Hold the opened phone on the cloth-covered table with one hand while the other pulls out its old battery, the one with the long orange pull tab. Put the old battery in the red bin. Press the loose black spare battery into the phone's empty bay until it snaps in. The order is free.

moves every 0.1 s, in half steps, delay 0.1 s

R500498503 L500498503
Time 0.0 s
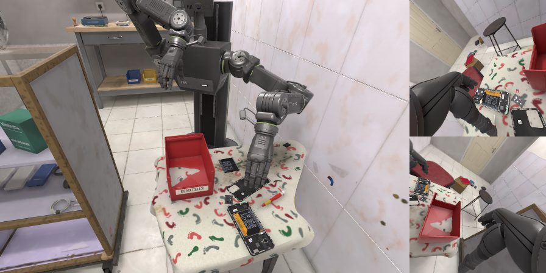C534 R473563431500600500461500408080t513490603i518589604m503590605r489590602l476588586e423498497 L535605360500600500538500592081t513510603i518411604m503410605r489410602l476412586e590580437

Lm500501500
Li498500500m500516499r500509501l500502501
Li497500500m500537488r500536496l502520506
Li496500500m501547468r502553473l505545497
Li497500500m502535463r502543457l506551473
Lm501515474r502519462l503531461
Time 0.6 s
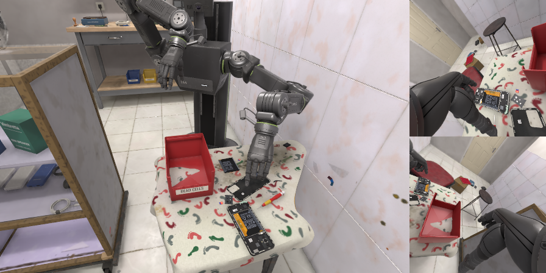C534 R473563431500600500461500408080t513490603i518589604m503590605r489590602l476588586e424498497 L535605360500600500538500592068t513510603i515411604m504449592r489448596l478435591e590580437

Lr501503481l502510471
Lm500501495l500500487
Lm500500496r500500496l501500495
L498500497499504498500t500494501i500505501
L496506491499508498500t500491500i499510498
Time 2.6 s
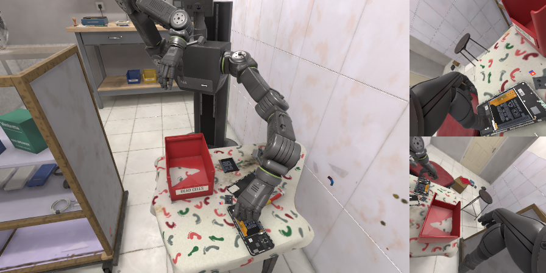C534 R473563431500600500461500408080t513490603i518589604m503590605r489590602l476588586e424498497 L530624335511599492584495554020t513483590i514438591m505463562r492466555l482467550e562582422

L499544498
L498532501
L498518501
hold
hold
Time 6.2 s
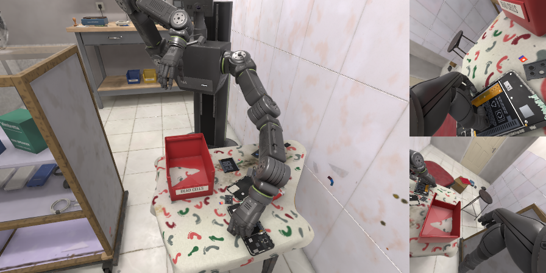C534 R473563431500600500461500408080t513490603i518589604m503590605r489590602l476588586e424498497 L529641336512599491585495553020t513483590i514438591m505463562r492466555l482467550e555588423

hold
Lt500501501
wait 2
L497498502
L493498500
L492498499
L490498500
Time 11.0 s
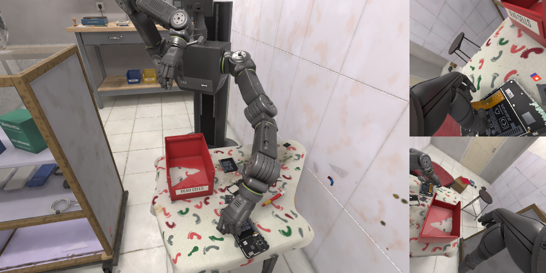C534 R473563431500600500461500408080t513490603i518589604m503590605r489590602l476588586e424498497 L521637335512599491584495554025t512487590i513434591m505463562r492466555l482467550e552587421

L510498507502466506500
L509498506502460506500
L505498506502456506500
L504498505499454506500
L501498504498454504500
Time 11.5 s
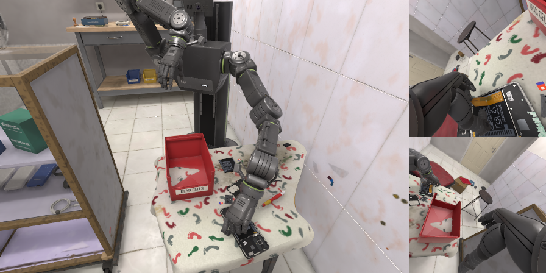C534 R473563431500600500461500408080t513490603i518589604m503590605r489590602l476588586e424498497 L523637336509599495569497572027t513488590i513433591m505463562r492466555l482467550e558590424

L501498502498454504500
L500498503498454504500
L500498503499454506500
L500498503499454506500
L501498502499454506500
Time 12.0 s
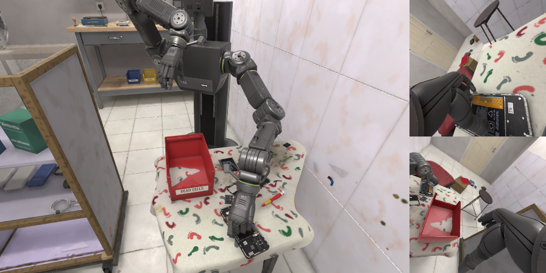C534 R473563431500600500461500408080t513490603i518589604m503590605r489590602l476588586e424498497 L523637336508600497542499591027t513488590i513433591m505463562r492466555l482467550e562592426

L500498503500454503500
L500496503500454503500e489500496
L500498503500454503500
L501498502498454504500
L500498503499454506500
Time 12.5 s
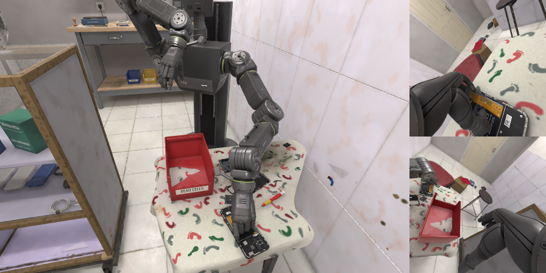C534 R473563431500600500461500408080t513490603i518589604m503590605r489590602l476588586e424498497 L524637336505600499511500599027t513488590i513433591m505463562r492466555l482467550e561593426

L500498503498454504500
L500498503500456503500
L500498503500458503500
L501496502500462503500
L500496503500468503500
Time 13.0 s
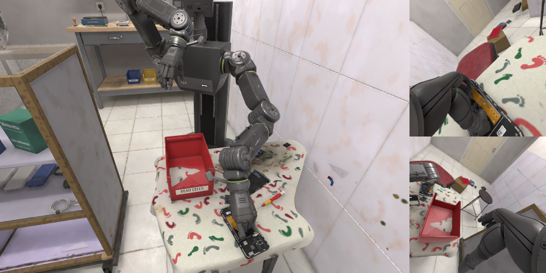C534 R473563431500600500461500408080t513490603i518589604m503590605r489590602l476588586e424498497 L524637336502600500479500598027t513488590i513433591m505463562r492466555l482467550e556594425

L500496503500474503500
L500498503498480501500
L500498503498484501500
hold
L501498502500496500500
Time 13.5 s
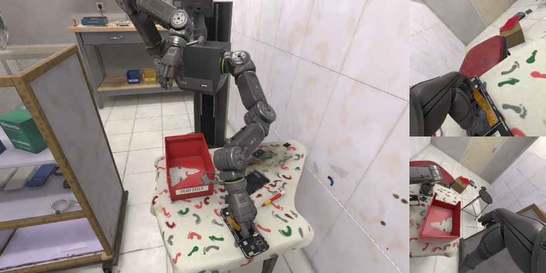C534 R473563431500600500461500408080t513490603i518589604m503590605r489590602l476588586e424498497 L524637336500600500461500592027t513488590i513433591m505463562r492466555l482467550e553594424

hold
hold
hold
L498498504t500498500i500503500
Lt501496500i501505500
L496498505t501496500i501505500
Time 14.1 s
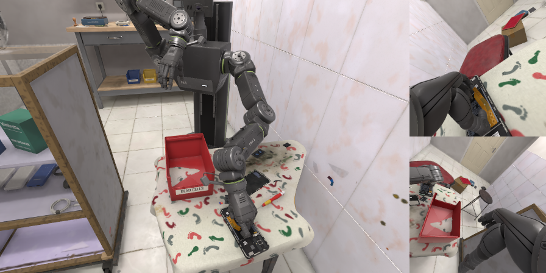C534 R473563431500600500461500408080t513490603i518589604m503590605r489590602l476588586e424498497 L524637336500600500459500591027t513488590i513434591m505463562r492466555l482467550e552594424

L498498507500502500500t501496500i501505500
Li500505500
L499498506i500505500
L498498504t499504500i500505500
L496498505i500505500
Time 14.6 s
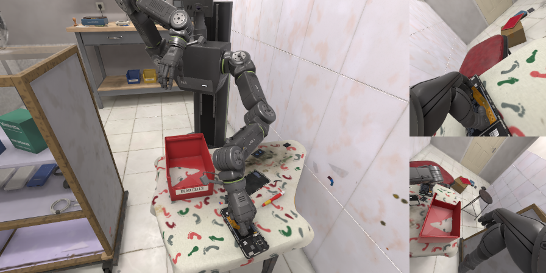C534 R473563431500600500461500408080t513490603i518589604m503590605r489590602l476588586e424498497 L523638337500600500460500592017t514483590i514442591m505463562r492466555l482467550e553594425

L496498505i500505500
Li501505500
L498498504i501505500
Li501505500
L500498503i500505500
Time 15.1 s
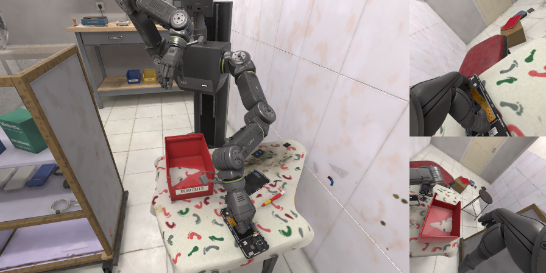C534 R473563431500600500461500408080t513490603i518589604m503590605r489590602l476588586e424498497 L523638338500600500460500592018t513487590i515449592m505463562r492466555l482467550e553595425

Lt500496499i500503498l500500499
Lt501486497i502511493m500500498r500500498l500500498
Lt503476492i505518485m500500497l501500498
Lt504472488i505520481r500500497l501500498
Lt504477488i504517488m500500497l501499498
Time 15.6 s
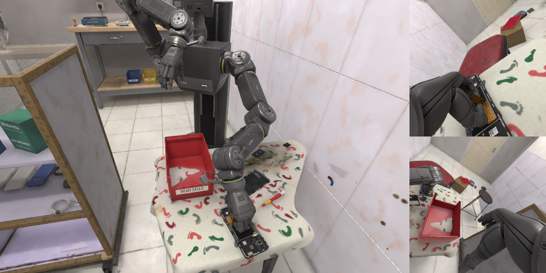C534 R473563431500600500461500408080t513490603i518589604m503590605r489590602l476588586e424498497 L523638338500600500460500592000t514474588i518462585m505463560r492466554l482467549e553595425

Lt504477487r500500498
Lt504475484i505520485m500500497r500500498l500500498
Lt504473480i505521481r500500498l500500498
Lt505473478i506521479m500500497r500500498
hold
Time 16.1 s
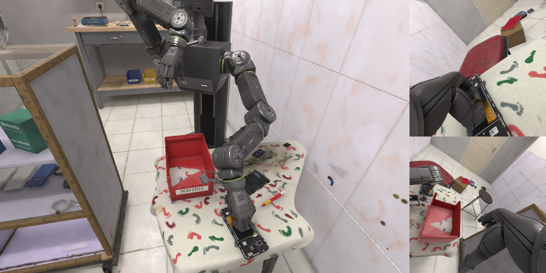C534 R473563431500600500461500408080t513490603i518589604m503590605r489590602l476588586e424498497 L523637338500600500460500592000t514472591i517463588m505463556r492466551l482467546e553595425

Lt505473476i506521477m500500498r500500498l500500498
hold
L500502503
L501488502t505473477i506521478m500499499r500499499l500499499
L503470498
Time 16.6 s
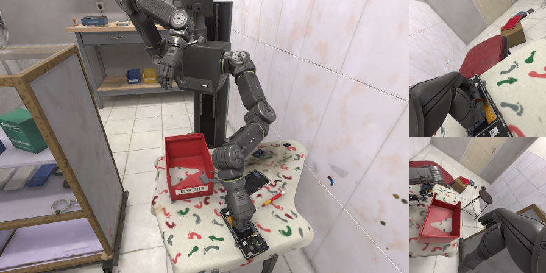C534 R473563431500600500461500408080t513490603i518589604m503590605r489590602l476588586e424498497 L523637338500600500460500592000t514471591i517463588m506463554r492466549l482466544e553595425

L504450495
L504436492
L503430490i506521476r499499499l500499500
L504430489
L503436490e495464486
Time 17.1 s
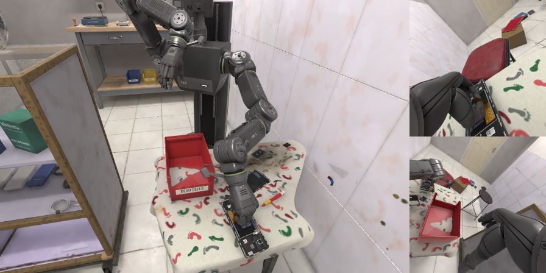C534 R473563431500600500461500408080t513490603i518589604m503590605r489590602l476588586e424498497 L524628336500600500460500592000t514471591i517463589m506462553r492465548l482465543e554591423

L502446493e499464488
L502462496e501472492
hold
hold
hold
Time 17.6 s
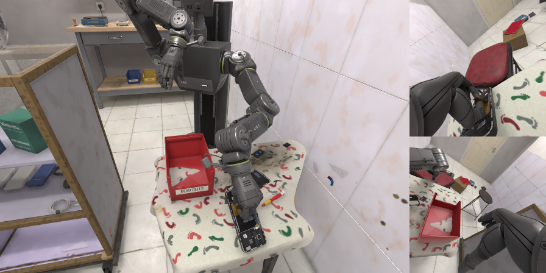C534 R473563431500600501461500408080t513490603i518589604m503590605r489590602l476588586e424498497 L524619334500600500460500592000t514471591i517463589m506462553r491464547l481465543e554585421

hold
Le500490497
Le509474496
Le515462494
Le518448491
Le516446491
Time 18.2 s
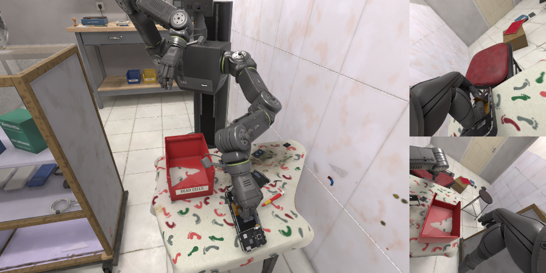C534 R473563431500600500461500408080t513490603i518589604m503590605r489590602l476588586e424498497 L524619334500600500460500592000t514471591i517463589m506462553r491464547l481465543e555582421

Le510444490
Le507444492
Le502442493
Le497440492
Le492442493
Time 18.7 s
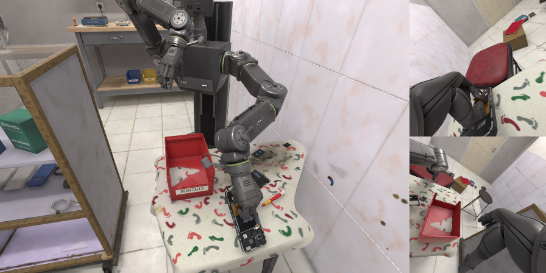C534 R473563431500600500461500408080t513490603i518589604m503590605r489590602l476588586e424498497 L524619334500600500460500592000t514471591i517463589m506462553r491464547l481465543e558571419

Re500502497 Le489446496
Le489458498
hold
hold
hold
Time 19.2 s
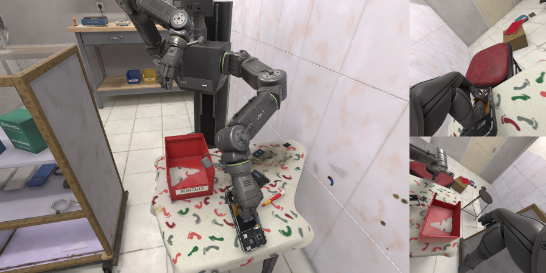C534 R473563431500600500461500408080t513490603i518589604m503590605r489590602l476588586e424498497 L524619334500600500460500592000t514471591i517463589m506462553r491464547l481465543e557561419

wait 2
R500496503
R500492503e500496497 Le494496499
R500488503e500490497 L500498503e493494498
R500482503e500482497 Le493490498
R498476504e500478497 Le492490499
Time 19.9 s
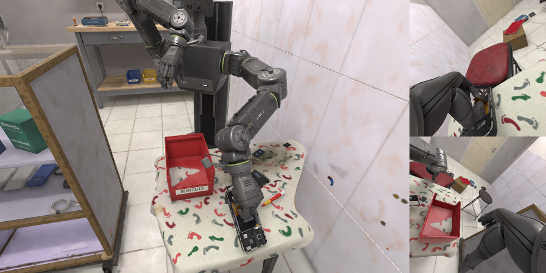C534 R473562431500600500461500408080t513490603i518589604m503590605r489590602l476588586e424497497 L525619334500600500460500592000t514471591i517463589m506462553r491464547l481465543e557560418

R500470503e499472496 Le490486497
R497466502e499468496 Le489484498
R498460501e499462496 Le489482498
R500456503e500458497 L500498503e486480498
R500452503e500454497 Lt504474477i506521475r500499500e486478498
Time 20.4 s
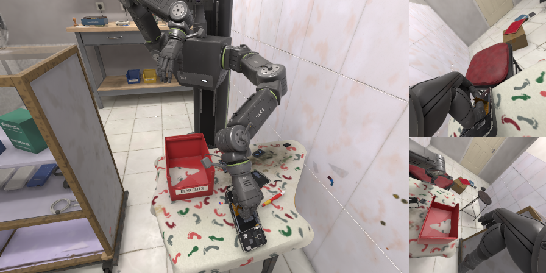C534 R473556431500600500461500408080t513490603i518589604m503590605r489590602l476588586e423491497 L524619334500600500460500592000t514471591i517463589m506462553r491464547l481465543e556557418

R500448503e500450497 Le483478498
R498446504e500448497 Le482476499
R500442503e500446497 Le480476500
R500442503e499446498 Le479478498
R500440503e499446498 Le477480500
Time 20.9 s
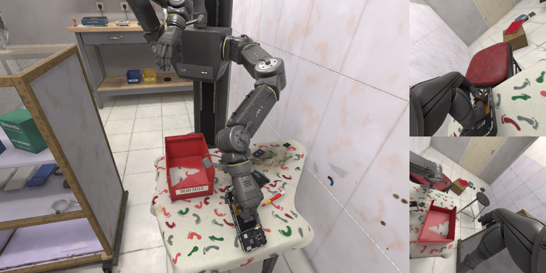C534 R473546431500600500461500408080t513490603i518589604m503590605r489590602l476588586e424481497 L524619334500600500460500592000t514471591i517463589m506462553r491464547l481465543e553552418

R500440503e499446498 Le476480501
R498438504e499446498 Le474480502
R498440504e499446498 Le472480503
R498442504e499446498 Le471482505
R500444503e500446497 Le468484504
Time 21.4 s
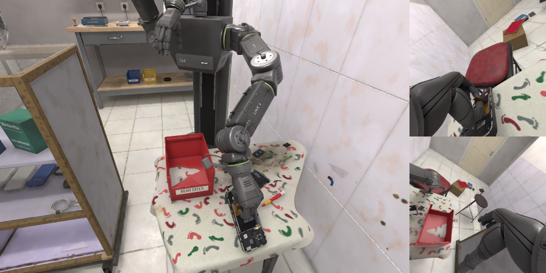C534 R473533431500600500461500408080t513490603i518589604m503590605r489590602l476588586e423469498 L525619334500600500460500592000t514471591i517463589m506462553r491464547l481465543e549547418

R498446501e500448497 Le465486507
R498450501e501448494 Le462488509
R500454503e501448494 Le457490510
R500458503e501454494 Le458494511
R498462504e500462497 L498494504e458498511
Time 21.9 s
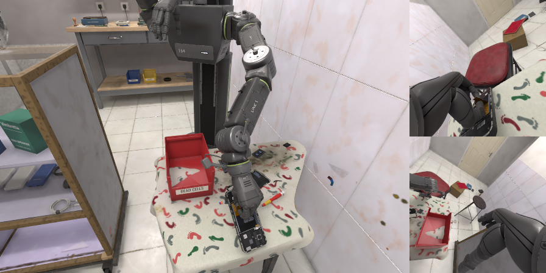C534 R473523431500600500461500408080t513490603i518589604m503590605r489590602l476588586e424458497 L525619334500600500460500592000t514471591i517463589m506462553r491464547l481465543e543544420

R498468504e500470497 Le461502512
R498472504e499476498 Le464502512
R500478503e500482497 Le464504512
R500484503e500488497 L501494504
R500490503
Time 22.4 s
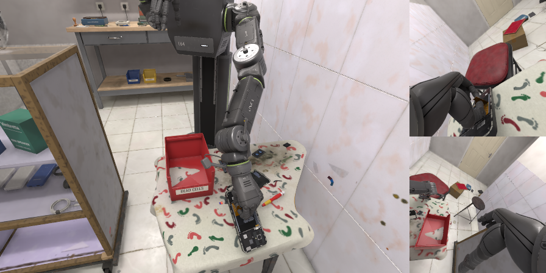C534 R473517431500600500461500408080t513490603i518589604m503590605r489590602l476588586e424451497 L524619334500600500460500592000t514471591i517463589m506462553r491464547l481465543e536543422

hold
hold
hold
Rt502501500i500501500
Rt523515502i501505498m500505499r500502500
Rt545540494i502519490m500516497r499509496l499503498
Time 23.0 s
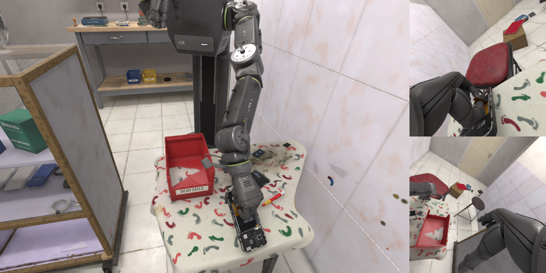C534 R473516431500600500461500408080t515491604i518589604m503590605r489590602l476588586e424451497 L524619334500600500460500592000t514471591i517463589m506462553r491464547l481465543e534543422

Rt547564477i504527482m500526491r498520490l496506496
Rt520575463i504523482m500530484r497522487l492511491
Rt491561465m500522485r497521484l492512488
Rm500511491l495508492
Rt486513493i500500499m501504496l497505494
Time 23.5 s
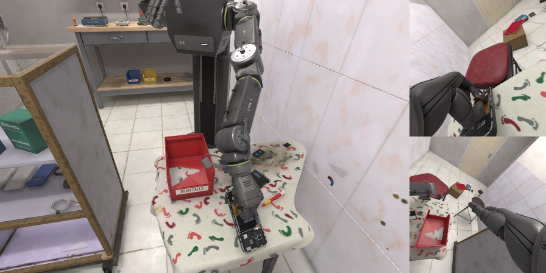C534 R473516431500600500461500408031t558579567i522618584m503626589r486617586l469599577e424451497 L524619334500600500460500592000t514471591i517463589m506462553r491464547l481465543e534543422

Rt494500503i500494505m501486510r500498503l499502497
Rt494493510i501486512m500441518r501467518l500488508
Rt489487513i502482514m500412490r504424507l507453511 Li507521474
Rt482484511i502480512m501428457r506418468l513433487
Rt484489507i501487507m500466451r505448451l512448462
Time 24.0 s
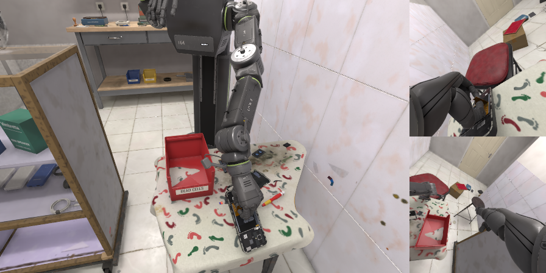C534 R473516431500600500461500408000t541576576i524602597m504550595r488562599l472568589e424451497 L524619334500600500460500592000t514471591i517463589m506462553r491464547l481465543e534543422

Rt491493502i500493503
Rt496498500l503498482
Rt499498500m500500497r500500495l501500495
R501504504500498500500r500501496l500501496 L500492507499504498500
R502520506500494500500l500501497 L508492521500512500500
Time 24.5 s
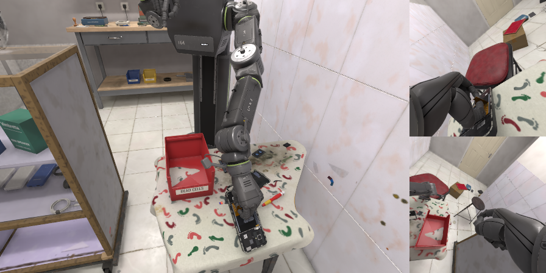C534 R473516431500600500461500408000t528567579i524592602m504534555r492530552l482531548e424451497 L524619334500600500460500592000t514471591i517463589m506462553r491464547l481465543e534543422

R506542511500488503500t500499500 L520490540500522500500
R510564513500482503500 L531488561502532499500
R515580516498476504500 L538486577502540499500
R516592518500472503500 L540484585501546502500e633444517
R517598520499470506500 L540484590501548502500
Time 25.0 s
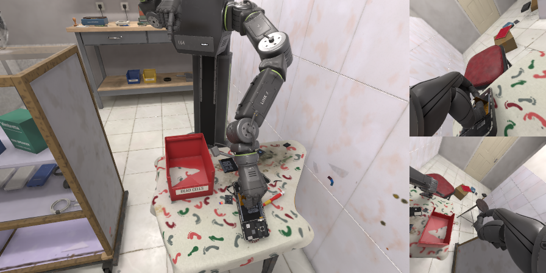C534 R475525432499600500470500405000t528566579i524592602m504534554r492531549l482532546e424452494 L529618341501600500475501597000t514471591i517463589m506462553r491464547l481465543e555535421

R517600520501468504500e517522460 L540484590501550502500
R517600520499468506500e515532454 L540486590503550500500
R517600520500468503500e499552438 L541484587503550500500
R517600520500470503500e482576426 L541486587503550500500
R517600520500470503500e479586423 L538484587500550500500
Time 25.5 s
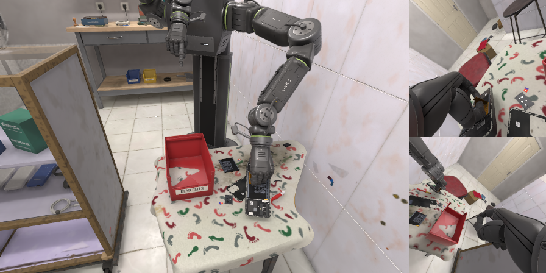C534 R479547435495600499494499400000t528566579i524592602m504534554r492531549l482532546e426458486 L538615360501600500512500599000t514471591i517463589m506462553r491464547l481465543e579526428

R517602520498470504500e478598424 L534488587500550500500
R517600520498468504500e479608428 L524488588500550500500e564486552
R518602521498468504500e472620433 L511492587503550500500e553492547
R517600520498468504500e471630442 L496494584503548500500e541498541
R517602520498468504500e473636451 L483498583501548502500e531498531
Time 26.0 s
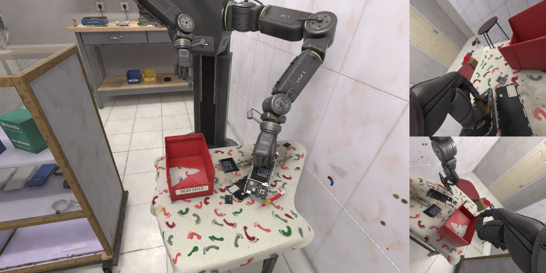C534 R482566438492600498513499401000t528566579i524592602m504534554r492531549l482532546e421478471 L543613375501600500542500591000t514471591i517463589m506462553r491464547l481465543e594522439

R517600520499470506500e481628462 L474500582500550500500e522500526
R517600520499470506500e484624472 L469502581500550500500e518498521
R516596518498470504500e484624482 L466502581500550500500e514502515
R516590518500472503500e481622492 L465502579500550500500e510504513
R512580516500476503500e480612500 L465502579500550500500e507502510
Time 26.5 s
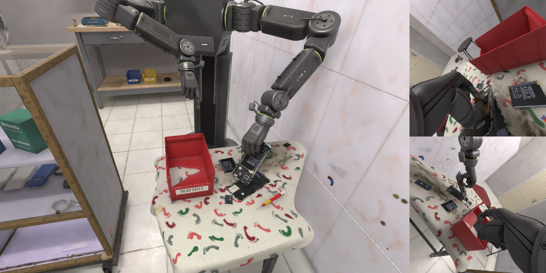C534 R486589442489599495537499407000t528566579i524592602m504534554r492531549l482532546e417504463 L538614393501600500573500569000t514471591i517463589m506462553r491464547l481465543e599522445

R511568514500480503500e485598506 L463502581500550500500e505504506
R508556511498484501500e486584511 L463504581500550500500e502504503
R507542510498488501500e488566511 L463504583501548502500e502508503
Re492542509 L459506589501548502500e500508500
R501510504 L455510597501542502500t503474478i506521473
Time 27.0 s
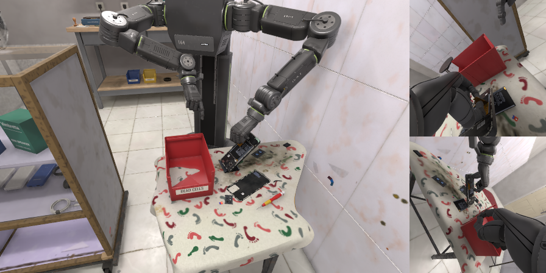C534 R489601444488599493548500412000t528566579i524592602m504534554r492531549l482532546e414523463 L531615409500600500592500540000t514471591i517463589m506462553r491464547l481465543e601523447

L453514603500534500500
L452522606500524500500
L456530608
L468542597
L494558572
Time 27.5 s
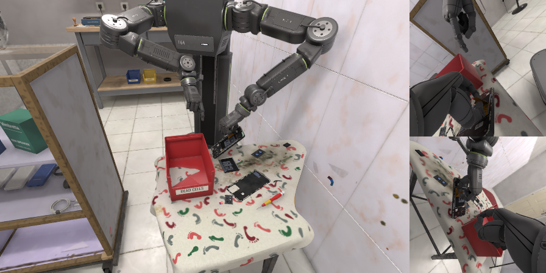C534 R489602444488599493549500413000t528566579i524592602m504534554r492531549l482532546e414526464 L523618427501600500598499521000t513471591i517463589m506462553r491464547l481465543e600527447

L518570544500500500500
L528574521
L524566512
L518552507
L509536506
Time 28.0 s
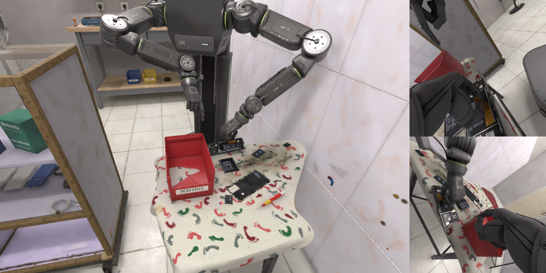C534 R489602444488599493549500413000t528566579i524592602m504534554r492531549l482532546e414526464 L525633437500600500598500521000t513471591i517463589m506462553r491464547l481465543e599536448

L505520504
hold
hold
L500500500
hold
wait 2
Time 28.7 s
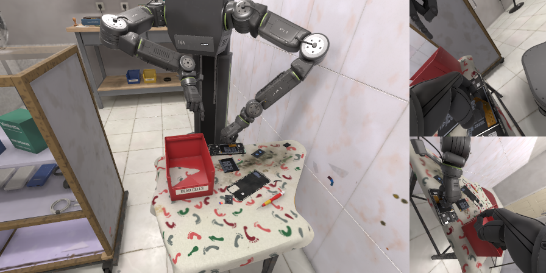C534 R489602444488599493549500413000t528566579i524592602m504534554r492531549l482532546e414526464 L526637437500600500598499521000t513471591i517463589m506462553r491464547l481465543e599538449

hold
R500498503
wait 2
R508514501
R520532500
R536556498
R548570497
R555582496500502500500e552588509
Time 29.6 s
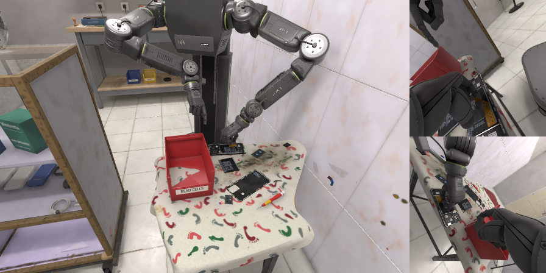C534 R491606444488599493549500413000t528566579i524592602m504534554r492531549l482532546e417530463 L526637437501600500598499521000t513471591i517463589m506462553r491464547l481465543e599538449

R555588496e545610523
R549590498e538618537
R540590503e543586527
R531580504e552542509
R522570506e557506492
